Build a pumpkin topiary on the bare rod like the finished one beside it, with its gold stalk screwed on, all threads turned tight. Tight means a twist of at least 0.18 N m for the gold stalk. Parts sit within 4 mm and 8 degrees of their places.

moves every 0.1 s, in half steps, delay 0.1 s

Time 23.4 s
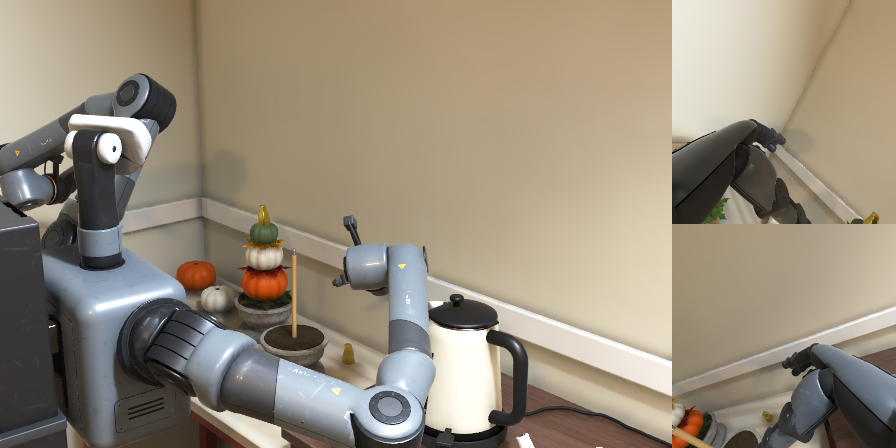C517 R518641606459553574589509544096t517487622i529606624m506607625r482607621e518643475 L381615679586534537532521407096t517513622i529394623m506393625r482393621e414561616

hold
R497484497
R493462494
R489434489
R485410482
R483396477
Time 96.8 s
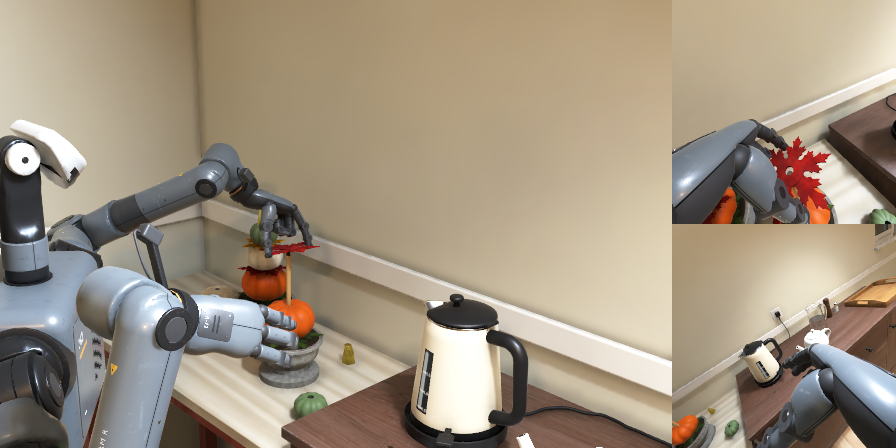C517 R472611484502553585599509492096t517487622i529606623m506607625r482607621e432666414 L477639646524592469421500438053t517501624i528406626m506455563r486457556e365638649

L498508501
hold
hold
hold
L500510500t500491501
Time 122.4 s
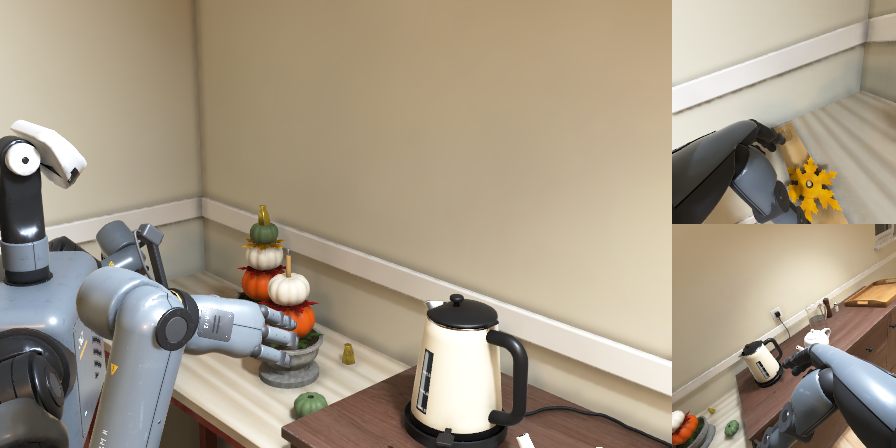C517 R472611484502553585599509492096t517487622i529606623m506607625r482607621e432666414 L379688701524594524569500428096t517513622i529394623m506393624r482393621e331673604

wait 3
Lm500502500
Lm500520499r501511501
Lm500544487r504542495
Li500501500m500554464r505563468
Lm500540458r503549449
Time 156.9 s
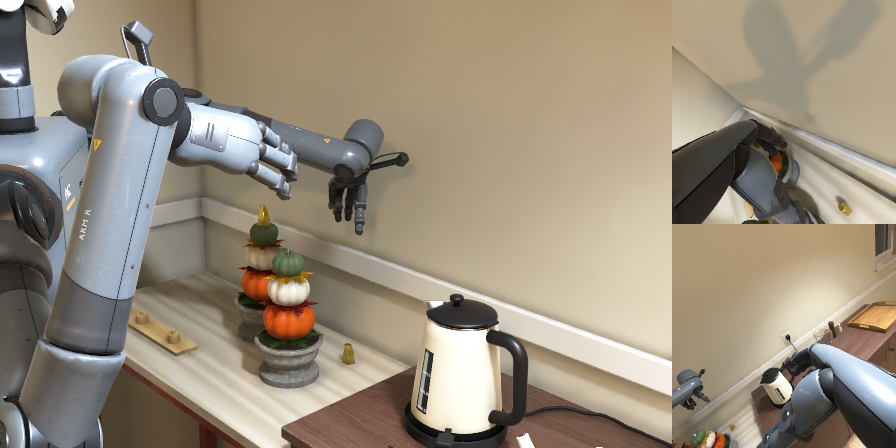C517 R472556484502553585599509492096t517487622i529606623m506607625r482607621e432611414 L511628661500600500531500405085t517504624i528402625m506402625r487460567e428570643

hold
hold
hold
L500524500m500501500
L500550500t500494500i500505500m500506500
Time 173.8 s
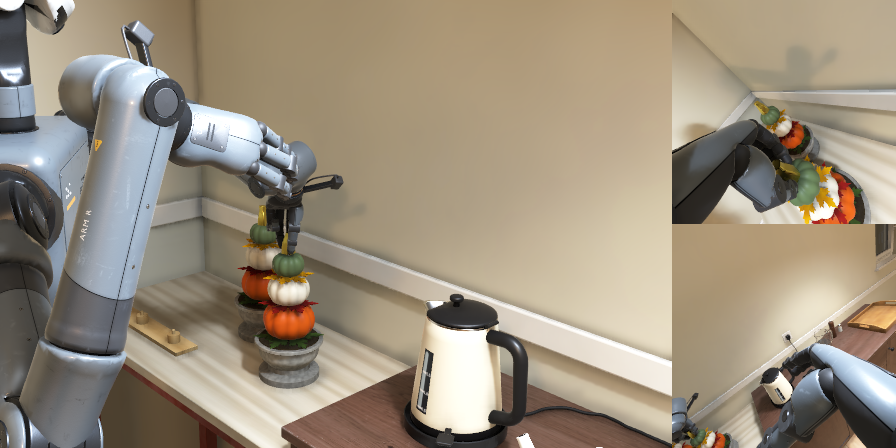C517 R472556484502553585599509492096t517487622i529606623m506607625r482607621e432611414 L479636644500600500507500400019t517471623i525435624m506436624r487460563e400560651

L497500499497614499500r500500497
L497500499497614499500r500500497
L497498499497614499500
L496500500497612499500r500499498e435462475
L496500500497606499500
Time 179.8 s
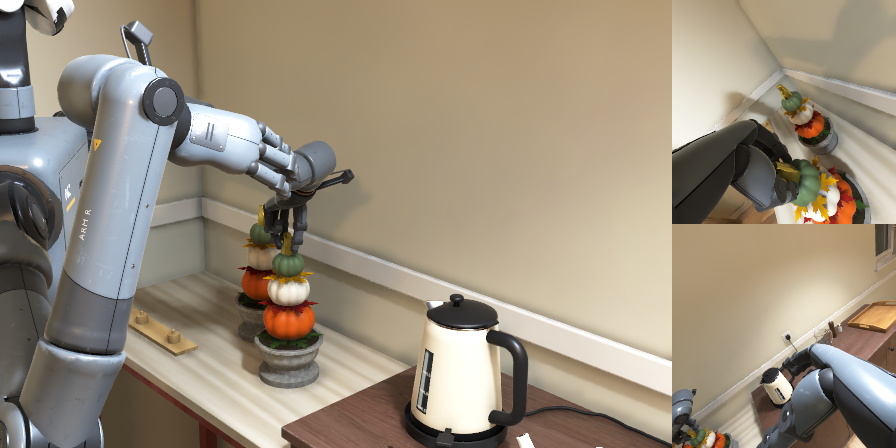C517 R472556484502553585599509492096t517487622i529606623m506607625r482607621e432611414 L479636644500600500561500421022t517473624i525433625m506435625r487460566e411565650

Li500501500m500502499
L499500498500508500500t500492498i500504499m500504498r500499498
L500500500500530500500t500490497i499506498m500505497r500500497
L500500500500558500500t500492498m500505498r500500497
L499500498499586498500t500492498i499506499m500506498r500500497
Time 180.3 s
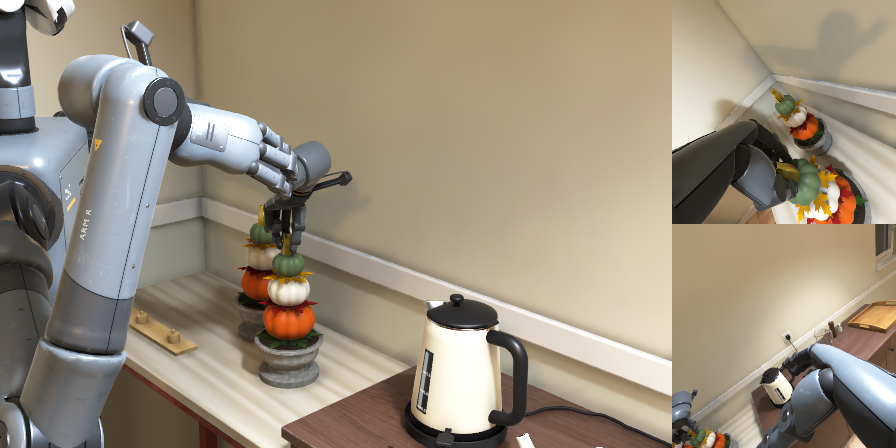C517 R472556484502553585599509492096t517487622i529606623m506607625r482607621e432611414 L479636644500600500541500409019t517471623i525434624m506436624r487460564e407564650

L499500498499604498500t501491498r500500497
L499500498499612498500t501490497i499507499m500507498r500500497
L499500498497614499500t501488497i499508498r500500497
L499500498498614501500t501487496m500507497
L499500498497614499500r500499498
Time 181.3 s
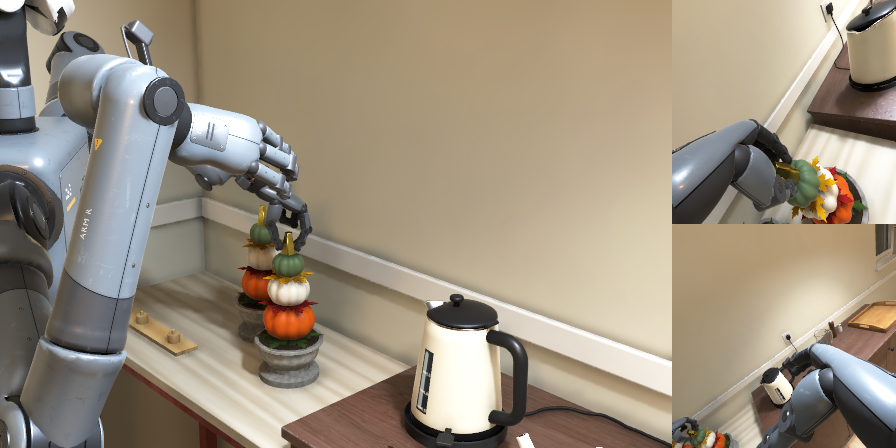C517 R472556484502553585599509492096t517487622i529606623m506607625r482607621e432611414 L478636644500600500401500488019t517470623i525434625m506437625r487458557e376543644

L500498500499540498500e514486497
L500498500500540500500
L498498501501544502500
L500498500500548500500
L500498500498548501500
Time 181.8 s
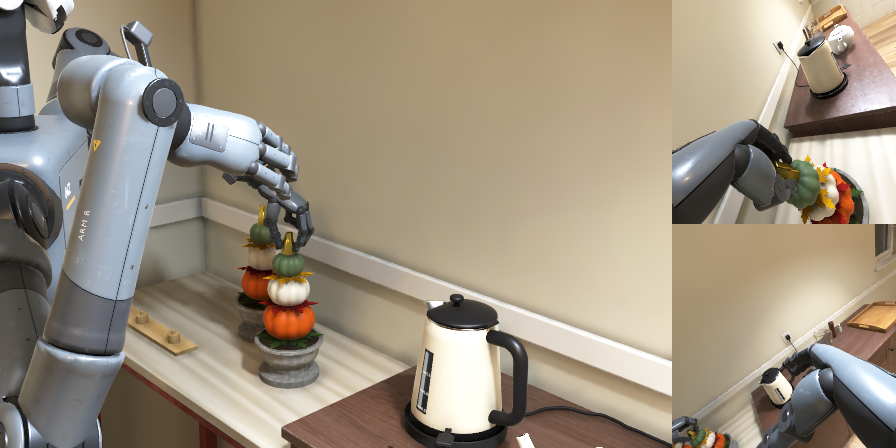C517 R472556483502553585599509492096t517487622i529606623m506607625r482607621e432611414 L478636644500600501404500529019t517471623i525434625m506437624r486458556e378544645

L499498498498550501500
L499500498500556500500
L499498498500576500500
L498498501500594500500
L500498500500590500500
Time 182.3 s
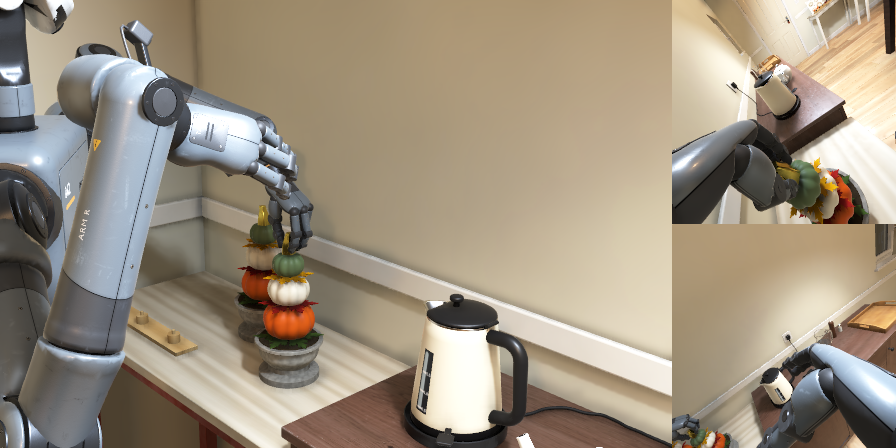C517 R472556484502553585599509492096t517487622i529606623m506607625r482607621e432611414 L478636645500600500440500580019t517471623i525434625m506437625r486458556e388553650

L500498500500570500500
L497498499500538500500
L497498499500514500500
hold
hold
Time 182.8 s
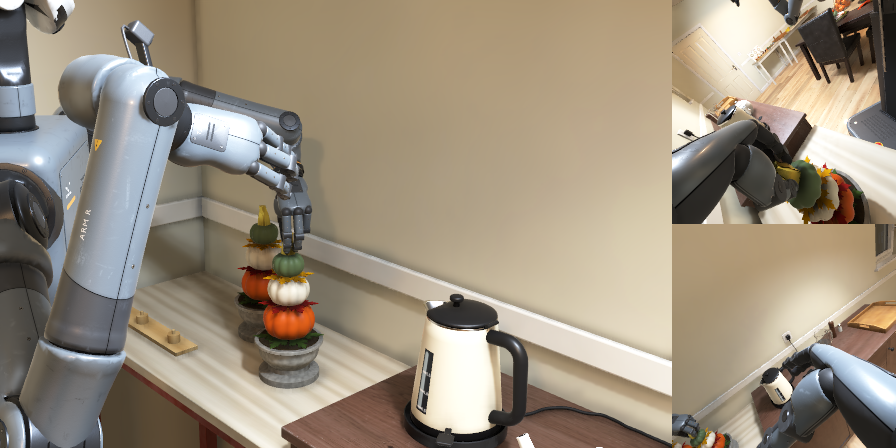C517 R472556484502553585599509492096t517487622i529606623m506607625r482607621e432611414 L478636645501600500471501596018t518471623i525434625m506437624r486458556e394558651

L498498501501498502500t500490497i500506498m500505498
L496498501t500497499i500502499m500502499
Lt500501500i500499500m500499500
L496498501500494500500t500501500i500499500m500499500
L496498501500472500500t500502500i500498500m500498500
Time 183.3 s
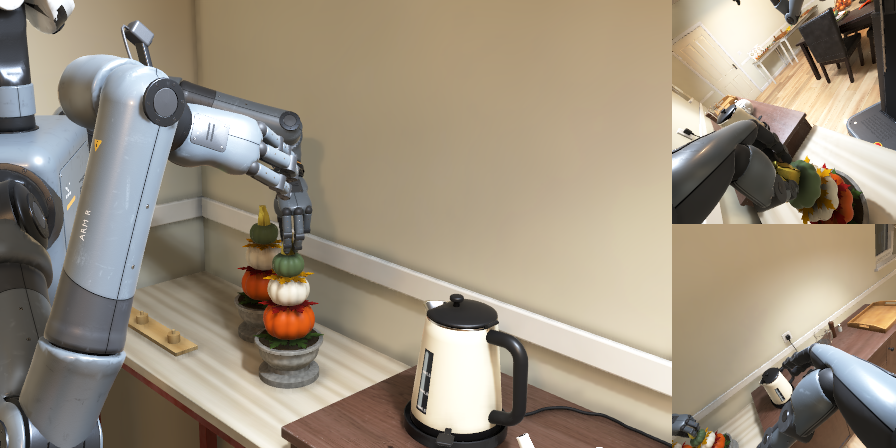C517 R472556484502553585599509492096t517487622i529606623m506607625r482607621e432611414 L478636645500600500468500595022t517473623i525433625m506435625r486458556e394557651

L498498501503448501500t500502500i500498500m500498500
L497498499503422501500t500504500i500496500m500496499
L497500499502404499500i500497500
L497500499501414497500i500499500
L499500498499436498500i500501500m500500501
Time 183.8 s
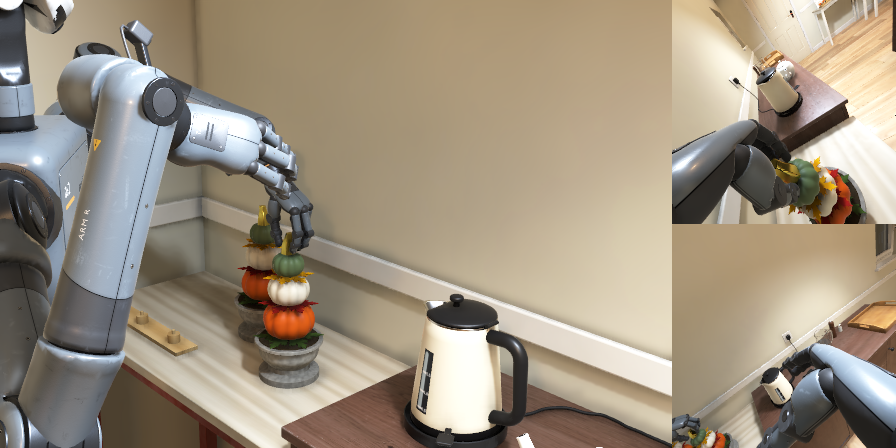C517 R472556484502553585599509492096t517487622i529606623m506607625r482607621e432611414 L478636645499600501415499553030t517476623i526429625m506431624r486458556e381548647

L500500500500448500500m500501500
L501500502502450499500m500499500r500500501
L500500500502452499500r500501504
L500498496499454498500r500501505e491482488
L500498496499456498500r500501505
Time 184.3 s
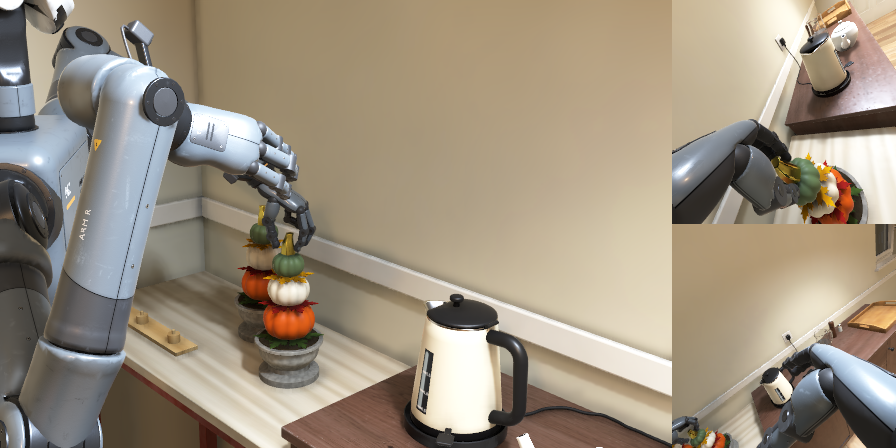C517 R472556484502553585599509492096t517487622i529606623m506607625r482607621e432611414 L478636645499600501400499509030t517477623i526430625m506430624r487459560e378541644

L501500497500456500500r500501505e492506501
L500502500500456500500r500501504
L503500501501450497500r500500503e490520508
L500500500502430499500r500500502
L504498499502410499500
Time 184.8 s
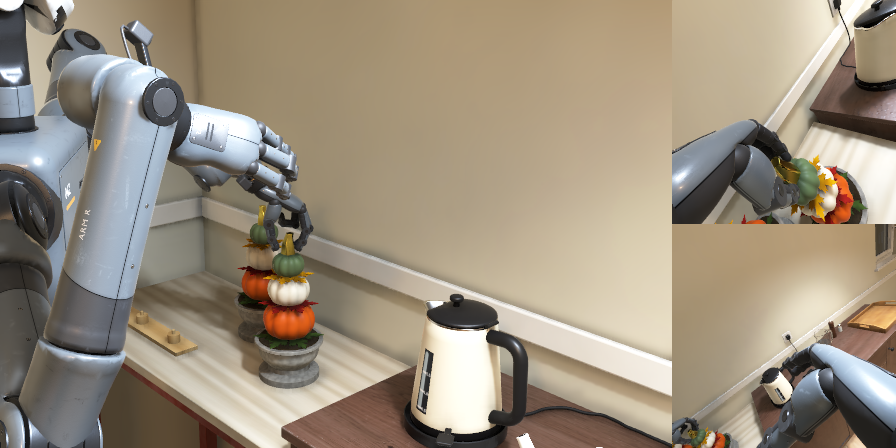C517 R472556484502553585599509492096t517487622i529606623m506607625r482607621e432611414 L478636644499600500408499460030t517477623i526430625m506430624r487460566e376545645

L502500499502396499500
L504500499502388499500
L504500500501386502500
L503500501501386502500
L500502500503386501500e596554506
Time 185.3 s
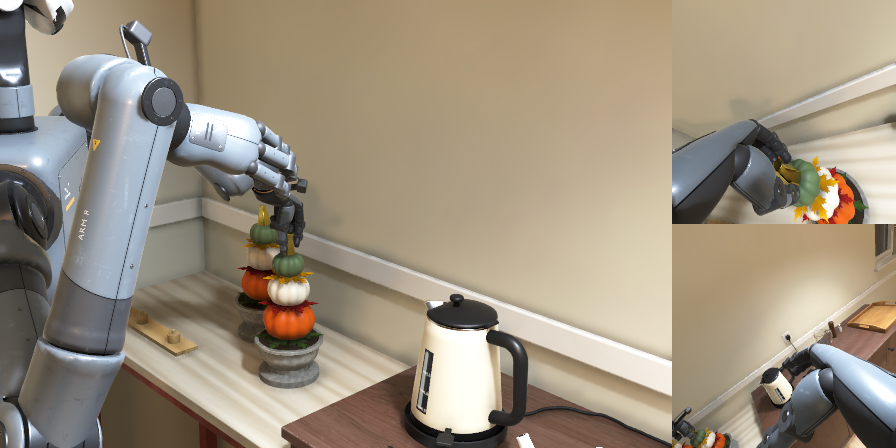C517 R472556484502553585599509492096t517487622i529606623m506607625r482607621e432611414 L479636644500600500487500401030t517477623i526430625m506430624r487460566e394559651

L499500498503388501500
L501498497501404504500
L499502498500424504500
L499502498499454503500
hold
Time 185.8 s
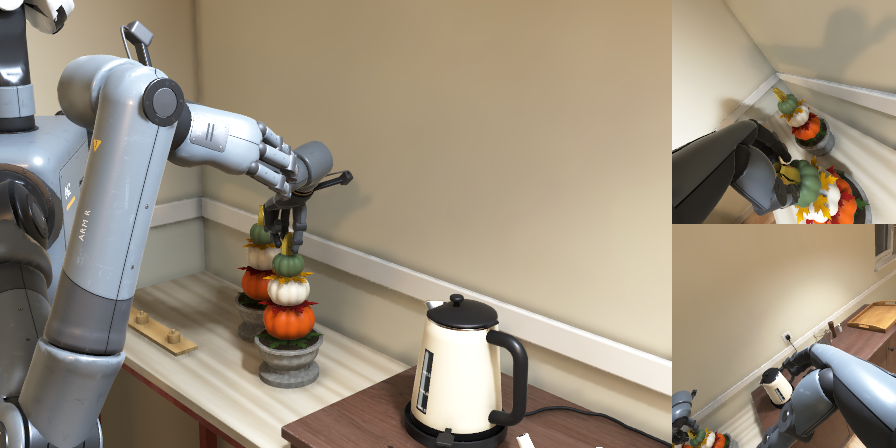C517 R472556484502553585599509492096t517487622i529606623m506607625r482607621e432611414 L479636644499600500561501420030t517477623i526430625m506430624r487460566e410567650

L498500501500498500500
L500500500500500500500
hold
Lt500499500i500501500m500501500
Lt500496500i500505500m500505500
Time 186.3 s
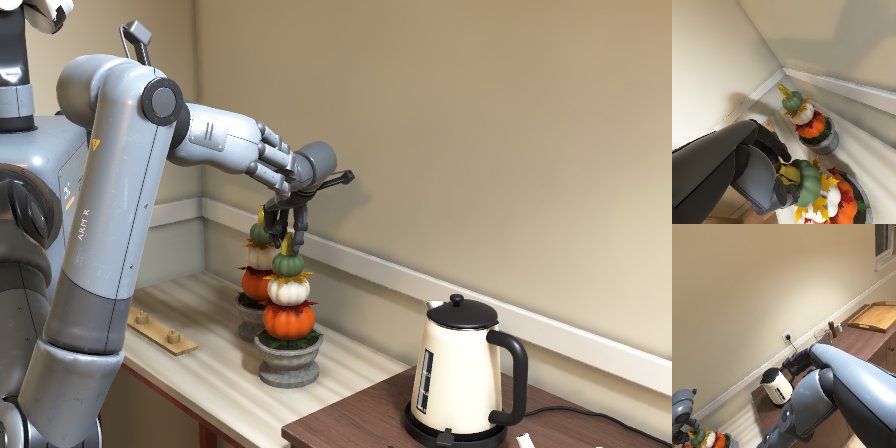C517 R472556484502553585599509492096t517487622i529606623m506607625r482607621e432611414 L479636644499600500562501421030t517477623i526430625m506430624r487460566e411567650

L499500498499502498500
L499500498t500496500i500505500m500505500
Lt499497500i500504500m500504500
Lt500499500i500501500m500501500
L500500500500504500500t500493499i500503499m500502499r500500498
L500500500500522500500t501488497i500506498m500504498r500500497
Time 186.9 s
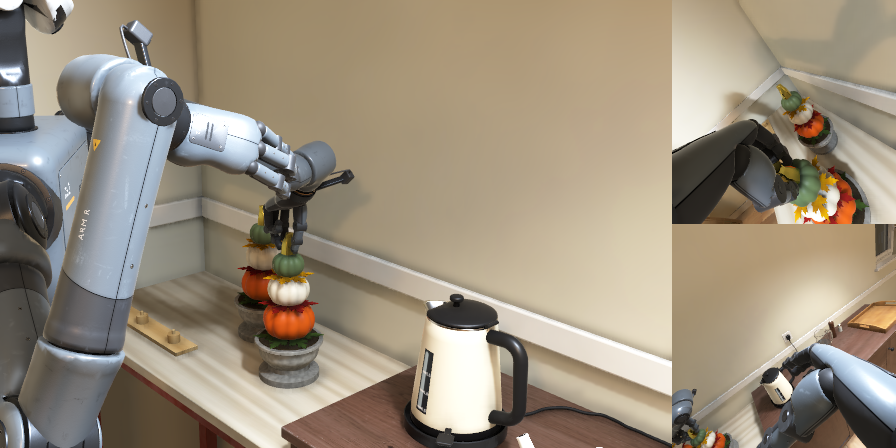C517 R472556484502553585599509492096t517487622i529606623m506607625r482607621e432611414 L479636644500600500561500420022t517473624i525434625m506435625r487460566e410567650

L500500500500546500500t501487496m500505497r500500497
L500500500498574501500t501486496i499509498m500507498r500500497
L500500500497598499500r500500497
L498500501499610498500r500500497
L497500499499614498500r500500497
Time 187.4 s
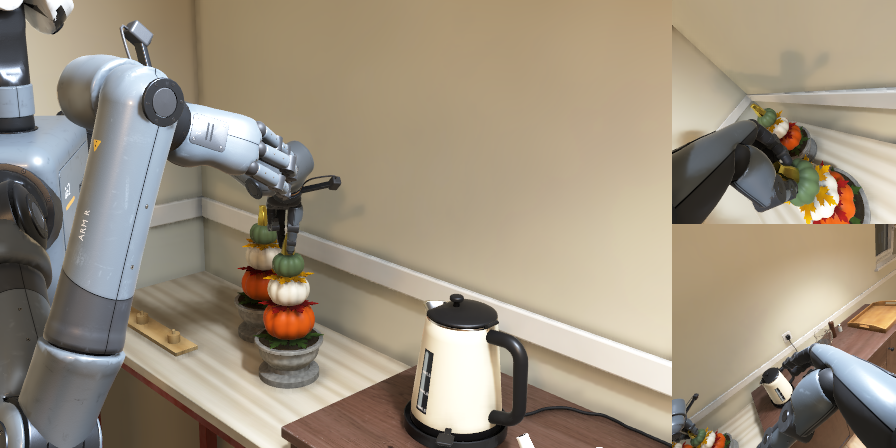C517 R472556484502553585599509492096t517487622i529606623m506607625r482607621e432611414 L479636644500600500501500400019t517472623i525435625m506436624r487460561e395560651

L499500498497614499500
L499500498497614499500r500499498
L497500499497614499500
L498500501497612499500
L498498501497590499500r500499499
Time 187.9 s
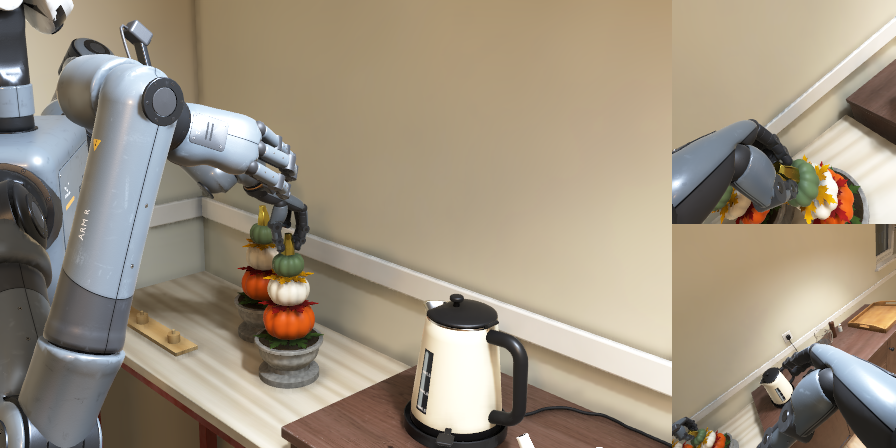C517 R472556484502553585599509492096t517487622i529606623m506607625r482607621e432611414 L478636644499600500412499452019t517472623i525435625m506436625r487459558e377545645

L498498501497560499500
L498500501497544499500e506484493
L499498503497540499500
L499498503500540500500
L501500502500542500500
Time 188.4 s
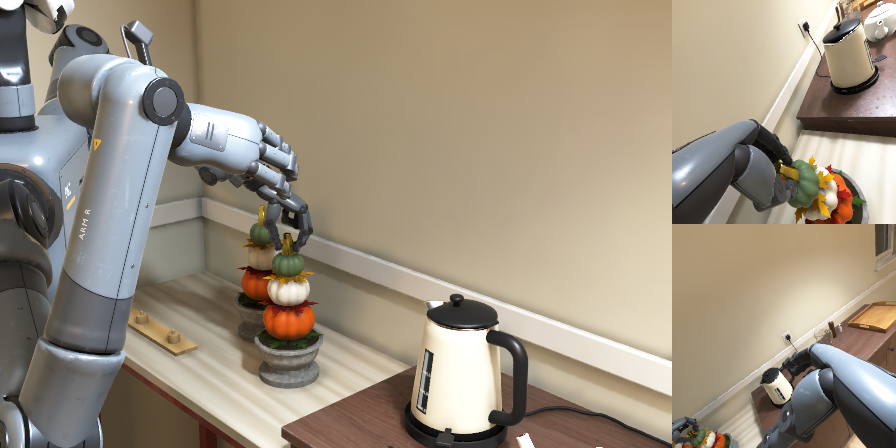C517 R472556484502553585599509492096t517487622i529606623m506607625r482607621e432611414 L478636644500600500400500504019t517472623i525435625m506437625r487458557e378541644

L501500502500546500500
L500500500500548500500
L500500500501548502500
L500498500501548502500
L499500503501566502500
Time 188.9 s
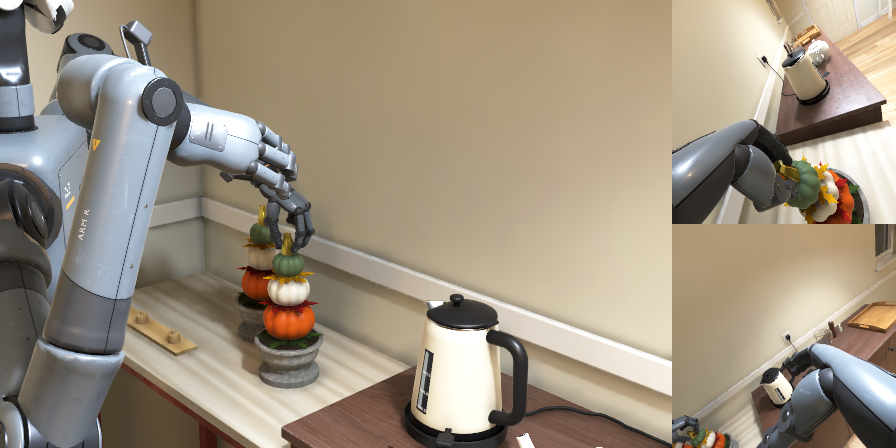C517 R472556484502553585599509492096t517487622i529606623m506607625r482607621e432611414 L478636644500600500411500545019t517472623i525435625m506437624r487458557e381547647

L501500502498592501500
L501500502498596501500
L501500502498580501500
L500498500500552500500
L498498501500524500500
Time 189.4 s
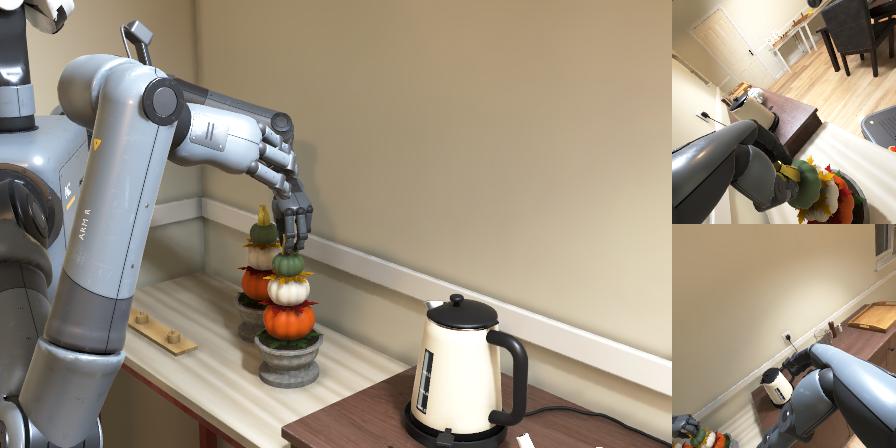C517 R472556484502553585599509492096t517487622i529606623m506607625r482607621e432611414 L478636645500600499464501593019t517472623i525435625m506437624r487458557e394558651

hold
Lt501491498i500506498m500503499r500499499
hold
hold
Lm500504498
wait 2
L498498501503498501500t500493499i500505499m500503499
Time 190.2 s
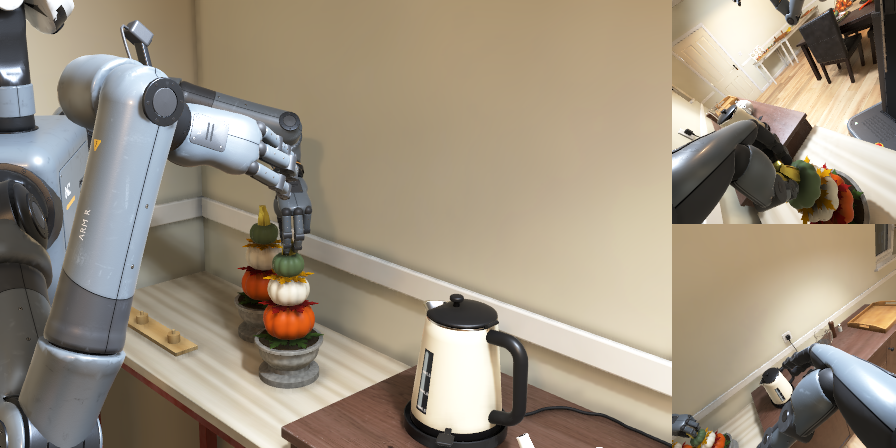C517 R472556484502553585599509492096t517487622i529606623m506607625r482607621e432611414 L478636645500600499470501595020t518472623i525435625m506437624r486457556e394558651

L499496503t500498500i500501500m500501500
Lt500501500i500499500m500499500
L499498503500494500500t500502500i500499500m500499500
L498498501500474500500t500502500i500499500m500499500
L498500501502448499500t500503500i500498500m500498500
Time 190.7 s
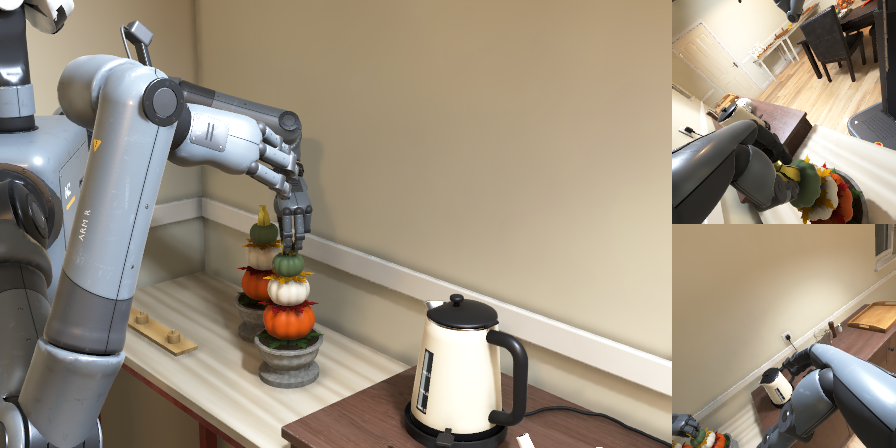C517 R472556484502553585599509492096t517487622i529606623m506607625r482607621e432611414 L478636645500600500465500594024t517474624i525433625m506434625r486457556e392557651

L497500499502418499500t500503499i500496499m500496499
L497500499502402499500t500502500
L497498499499416498500
L499500498499438498500r500500501
L500502500500448500500r500501504
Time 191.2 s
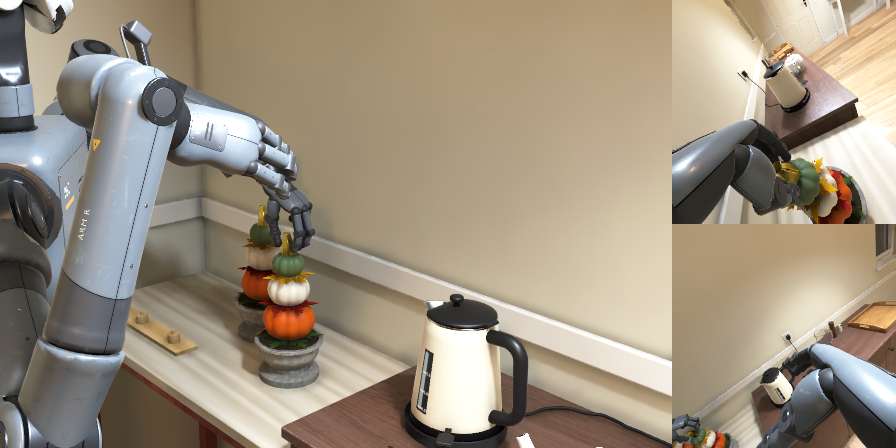C517 R472556483502553585599509492096t517487622i529606623m506607625r482607621e432611414 L478636645499600501412499547031t517477624i526429624m506430624r486457556e380546646

L500502500502452499500i500501500r500501505
L499500498502454499500r500501505
L500498496499456498500r500501505
L500498496499458498500r500501504
L501500497500460500500r500501503e491502499
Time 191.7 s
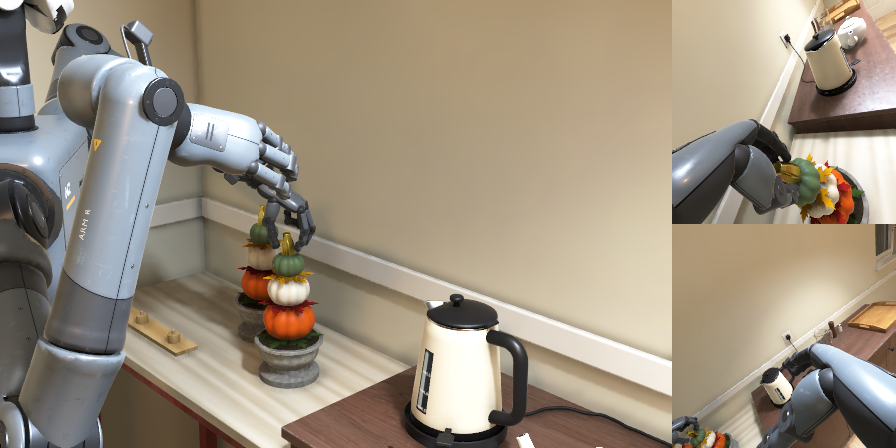C517 R472556484502553585599509492096t517487622i529606623m506607625r482607621e432611414 L478636645499600501400499505030t517477624i526429624m506430624r487459564e378540643

L502500499500460500500r500501502
L503500501499458498500e488520509
L500500500499440498500t499500500
L502500499502416499500
L502500499502398499500
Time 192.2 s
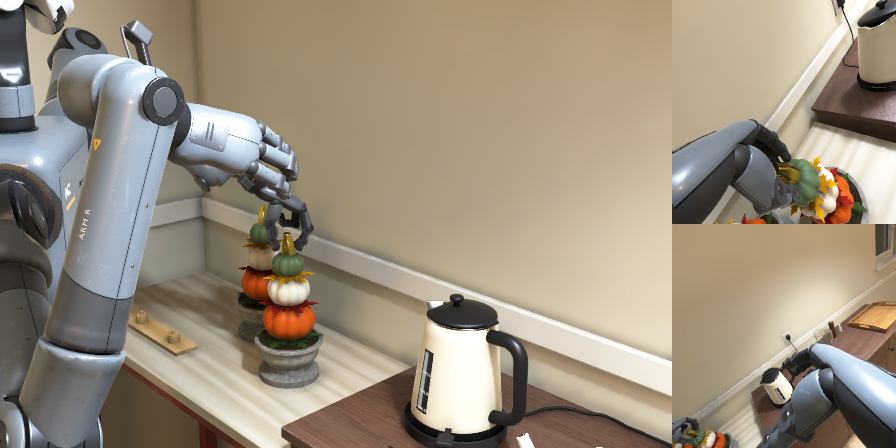C517 R472556484502553585599509492096t517487622i529606623m506607625r482607621e432611414 L478636644499600500409499458030t517477624i526430624m506430624r487460566e378545645

L504498500502390499500
L504502500503386501500
L502502499501384502500
L500502500501386502500e594568512
L500500500501386502500
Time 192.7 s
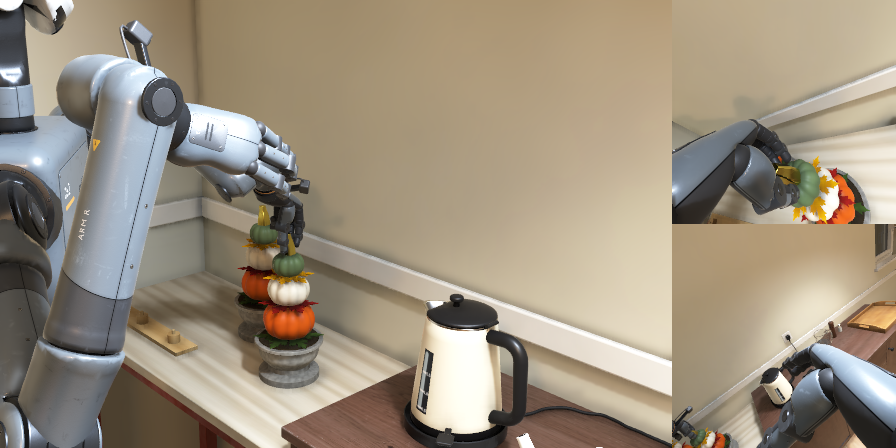C517 R472556484502553585599509492096t517487622i529606623m506607625r482607621e432611414 L479636645501600500491500400030t516477624i526430624m506430624r487460566e397562652

L499500498501396502500
L499502496501416502500e560532490
L499500498501446502500
L500500500501476502500
hold
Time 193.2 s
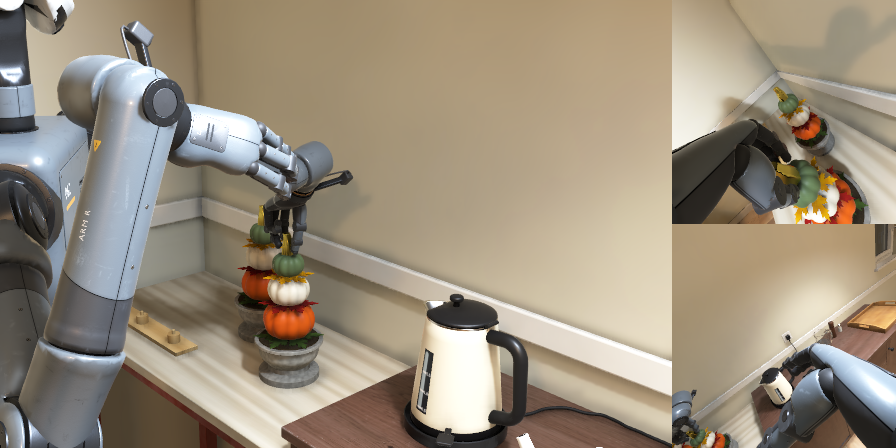C517 R472556484502553585599509492096t517487622i529606623m506607625r482607621e432611414 L479636645500600501561501421030t516477624i526430624m506430624r487460566e410569650

hold
hold
hold
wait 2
L501500497
hold
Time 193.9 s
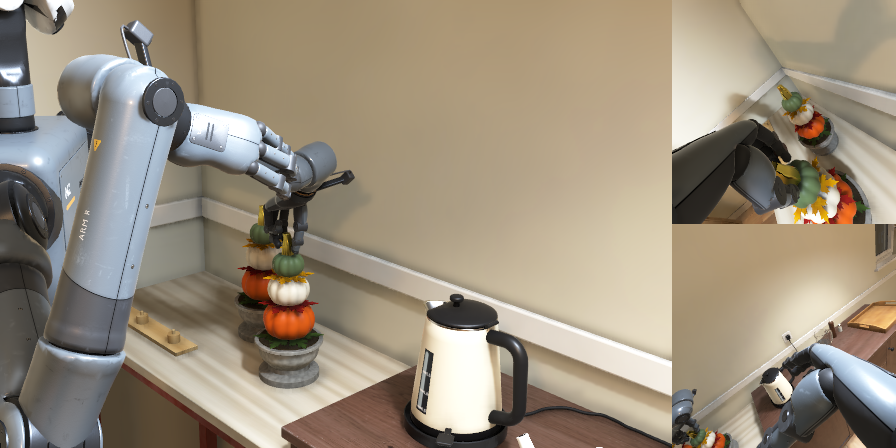C517 R472556484502553585599509492096t517487622i529606623m506607625r482607621e432611414 L479636645500600501561501421030t516477624i526430624m506430624r487460566e410569650

L500500500
hold
Lt500497500i500502500m500502500
L500500500498500501500t500495500i500504500m500504500
L501500497t500495500
L501500497497502499500t500495500i500504500m500504500
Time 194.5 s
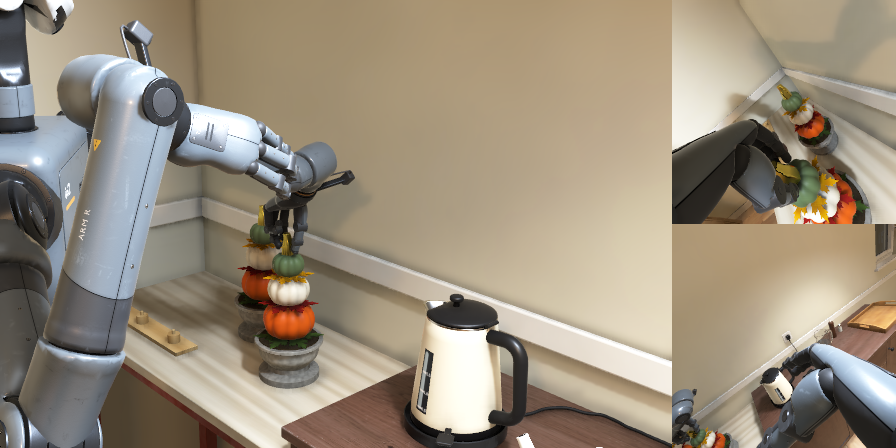C517 R472556484502553585599509492096t517487622i529606623m506607625r482607621e432611414 L479636644500600500561500421024t516474624i525432624m506433624r487460566e411569650

Li500504500m500501500
L500500500500502500500t500498499i500501500
L500500500500506500500t501493498i500502499m500503499r500500499
L500500500500526500500t501488496i500504498m500506498r500500497
L500500500500550500500t501491498i500504499m500504499
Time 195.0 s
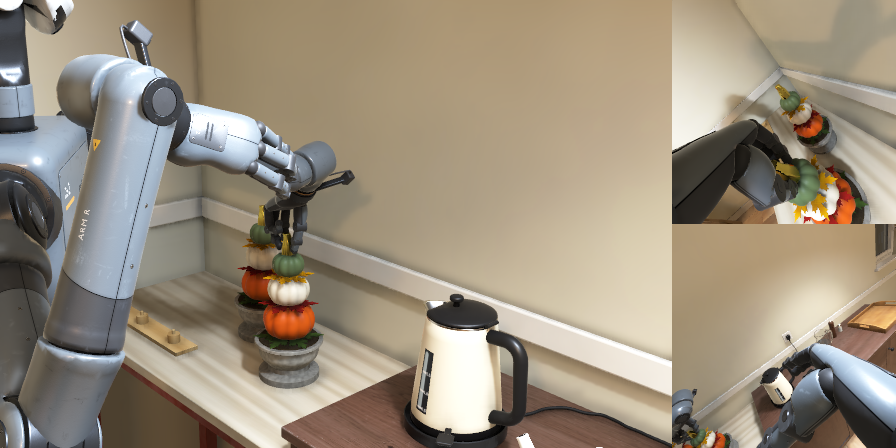C517 R472556484502553585599509492096t517487622i529606623m506607625r482607621e432611414 L479636644500600499557500418020t517471623i525434624m506434624r487460566e409569651

L498500501499580498500m500505498r500500497
L498500501499602498500r500500497
L496500501499612498500t501490497i500504499r500500497
L498500501497614499500t500488497i500504499r500500497
L499500503497614499500t500487496i500505499m500506498r500500497
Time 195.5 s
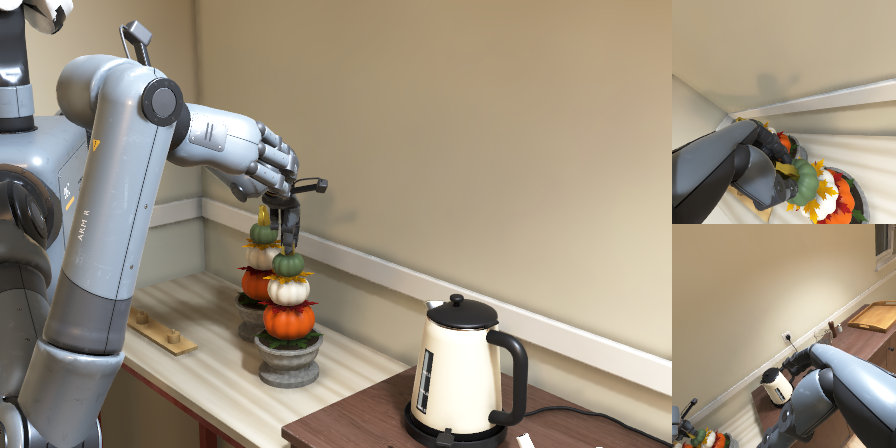C517 R472556483502553585599509492096t517487622i529606623m506607625r482607621e432611414 L479636644500600500475500403019t517471623i525435624m506434624r487460561e389556651

L499500503497614499500t500487496
L497500503497614499500r500499498
L497500503497608497500
L500498504499580496500
L500498504499552498500r500499499
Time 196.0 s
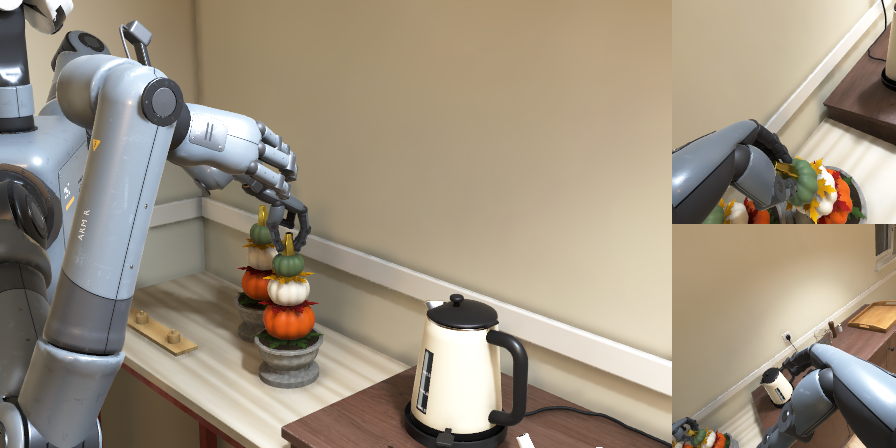C517 R472556484502553585599509492096t517487622i529606623m506607625r482607621e432611414 L478637644499600500404499472019t517470623i525434624m506434624r487459557e377543644

L501498504497540499500e510482492
L501498504498538501500
L501498504500536500500
L502498506500536500500
L502498506500540500500
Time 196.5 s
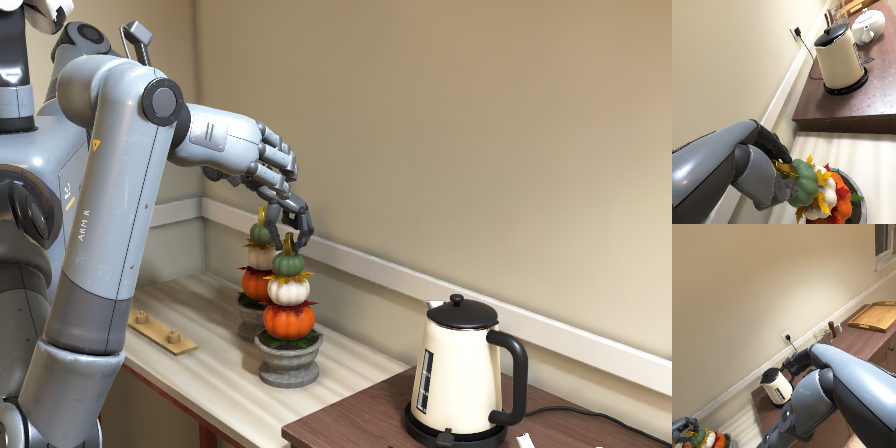C517 R472556483502553585599509492096t517487622i529606623m506607625r482607621e432611414 L478637644500600500400500510019t517470623i525434624m506434624r487458557e379541644

L501500504500546500500
L501500502498548501500
L503498503498548501500
L503498503498554501500
L503498503498578501500
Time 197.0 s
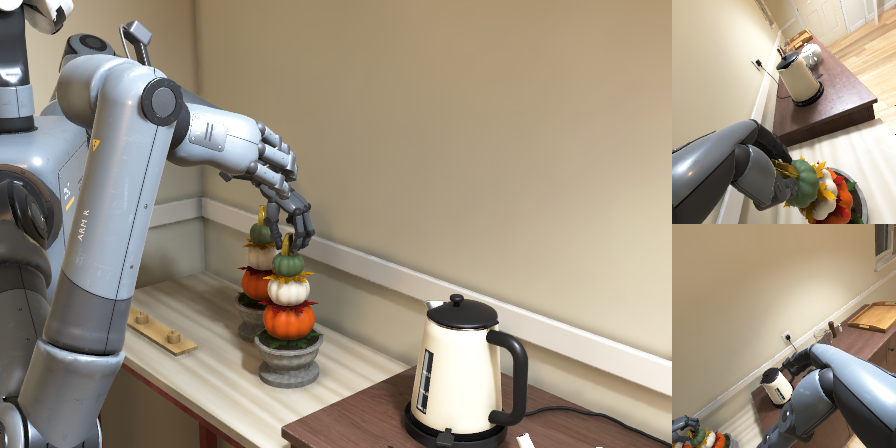C517 R472556483502553585599509492096t517487622i529606623m506607625r482607621e432611414 L478637644500600500414500551019t518470623i525434624m506434624r487458557e382548647

L503498503498596501500t498488497i500506498r500499500
L503498501498588501500
L503498501498566501500
L503498501498536501500
hold
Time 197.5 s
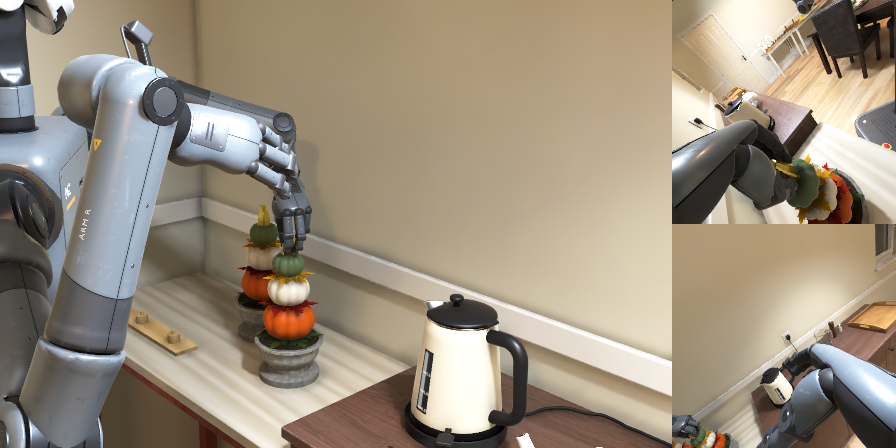C517 R472556484502553585599509492096t517487622i529606623m506607625r482607621e432611414 L478637645500600500468500595019t517470623i525434624m506434624r486457556e394559651

hold
hold
L504498499t500492498i500504499m500505498
L504496499t500498500i500501500m500502500
L504496499501498502500t500501500i500499500m500499500
L504498499501492502500t500501500i500499500m500498500
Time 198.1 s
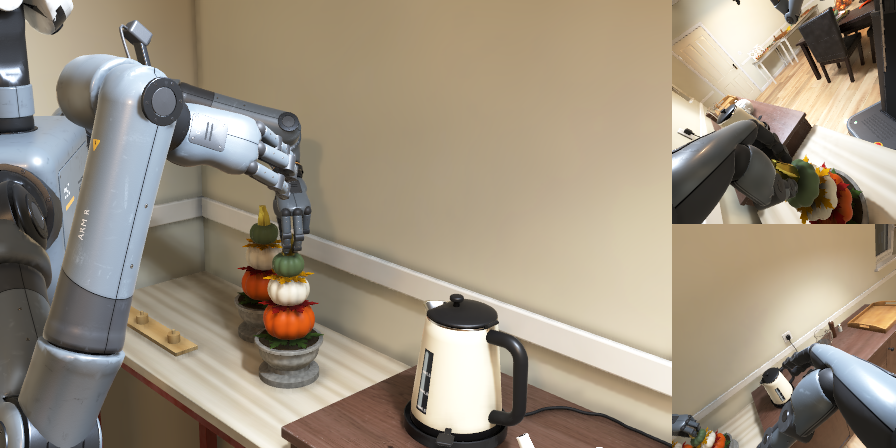C517 R472556484502553585599509492096t517487622i529606623m506607625r482607621e432611414 L478636645500600500470500595021t517471624i525434624m506433625r486457556e394559651

L504498499498472501500t499501500i500498500m500498500
L502498499498448501500t499502500i500498500m500497500
L497500499501420502500t499502500i500497500m500498500
L497500499503402501500t500502499
L497498499502414499500t500503500i500499500r500501503
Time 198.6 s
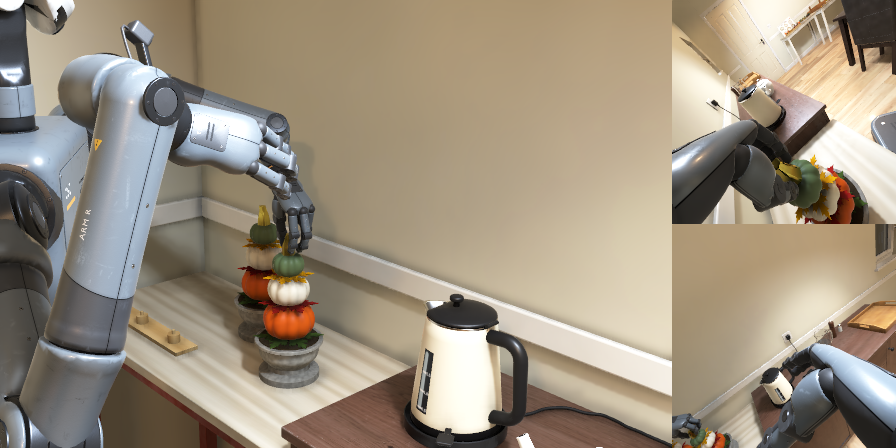C517 R472556484502553585599509492096t517487622i529606623m506607625r482607621e432611414 L479637645499600500429499570027t516474624i526430624m506430624r486457557e384550648

L499498496499438498500r500502506
L501500497500450500500r500503507
L502502499500452500500r500501505
L500500500502454499500r500500504e499464481
L499498498500458500500
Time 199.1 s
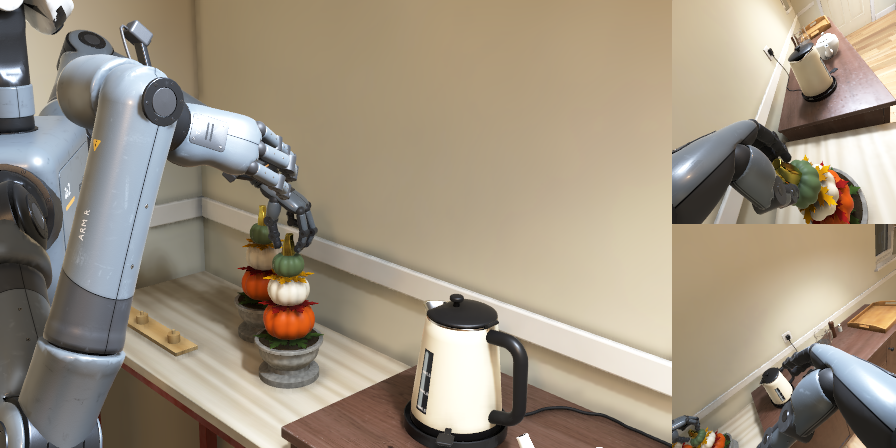C517 R472556484502553585599509492096t517487622i529606623m506607625r482607621e432611414 L479636645499600500402499521030t516477624i526430624m506430624r487460564e380541644

L499500496500460500500t501500500r500500502e499484492
L501500497500460500500
L502500499499462498500e487514505
L501500502499462498500
L502500499502448499500e492524512
